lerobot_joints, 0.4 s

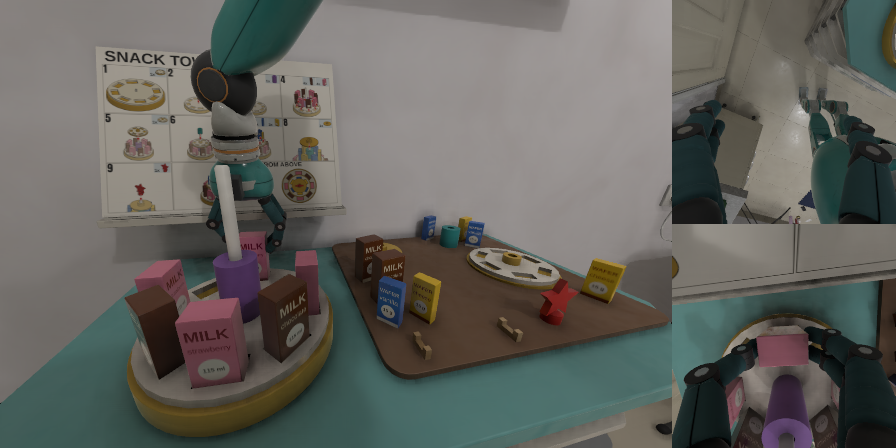R joints 129 35 -139 86 122 -41 171, 568 -142 111, 22 -9 -97, -45 -89 -2, 42, tips 0 -30 145, 12 28 146, -12 28 147. L joints 93 103 -52 126 -60 101 -38, 312 325 322, 0 0 -100, 0 -100 0, 126, tips 0 75 145, 12 -74 147, -12 -74 147. Torso joints 469. Base. Head -35 18. Camera 184 -53 263, 78 -54 -31, -57 -82 0
{"right_j1.pos": 129.3, "right_j2.pos": 34.6, "right_j3.pos": -138.6, "right_j4.pos": 86.2, "right_j5.pos": 121.5, "right_j6.pos": -40.5, "right_j7.pos": 170.7, "right_grip.pos": 33, "right_thumb_x.pos": 0.0, "right_thumb_y.pos": -30.3, "right_thumb_z.pos": 145.1, "right_index_x.pos": 11.5, "right_index_y.pos": 28.3, "right_index_z.pos": 146.4, "right_middle_x.pos": -11.5, "right_middle_y.pos": 28.5, "right_middle_z.pos": 146.6, "left_j1.pos": 93.1, "left_j2.pos": 102.7, "left_j3.pos": -51.6, "left_j4.pos": 126.2, "left_j5.pos": -60.2, "left_j6.pos": 101.4, "left_j7.pos": -38.3, "left_grip.pos": 100, "left_thumb_x.pos": 0.0, "left_thumb_y.pos": 75.1, "left_thumb_z.pos": 145.4, "left_index_x.pos": 11.5, "left_index_y.pos": -74.1, "left_index_z.pos": 146.5, "left_middle_x.pos": -11.5, "left_middle_y.pos": -74.1, "left_middle_z.pos": 146.5, "t1.pos": 468.6, "forward.pos": 0.0, "left.pos": 0.0, "turn_left.pos": 0.0, "pan.pos": -34.8, "tilt.pos": 18.0}

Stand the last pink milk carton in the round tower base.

{"right_j1.pos": 130.1, "right_j2.pos": 31.5, "right_j3.pos": -141.2, "right_j4.pos": 86.4, "right_j5.pos": 121.8, "right_j6.pos": -38.8, "right_j7.pos": 172.7, "right_grip.pos": 21, "right_thumb_x.pos": 0.0, "right_thumb_y.pos": -14.7, "right_thumb_z.pos": 140.5, "right_index_x.pos": 11.5, "right_index_y.pos": 15.5, "right_index_z.pos": 143.4, "right_middle_x.pos": -11.5, "right_middle_y.pos": 15.6, "right_middle_z.pos": 142.8, "left_j1.pos": 93.0, "left_j2.pos": 102.6, "left_j3.pos": -51.6, "left_j4.pos": 126.2, "left_j5.pos": -60.3, "left_j6.pos": 101.3, "left_j7.pos": -38.4, "left_grip.pos": 100, "left_thumb_x.pos": 0.0, "left_thumb_y.pos": 75.1, "left_thumb_z.pos": 145.4, "left_index_x.pos": 11.5, "left_index_y.pos": -74.1, "left_index_z.pos": 146.5, "left_middle_x.pos": -11.5, "left_middle_y.pos": -74.1, "left_middle_z.pos": 146.5, "t1.pos": 469.2, "forward.pos": -0.1, "left.pos": 0.0, "turn_left.pos": 0.0, "pan.pos": -34.7, "tilt.pos": 18.0}
